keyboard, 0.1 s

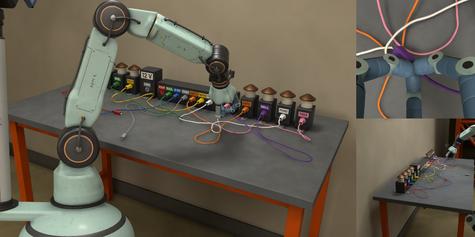R 181 503 1312, 20 88 43, 55 25 -79, 0, tips 0 -9 131, 7 1 134, -8 2 133. Base. Camera 582, 1 37 93, 100 -2 0

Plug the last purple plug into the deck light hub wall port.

> a4 f1 w11 i2 e5 j2 z11
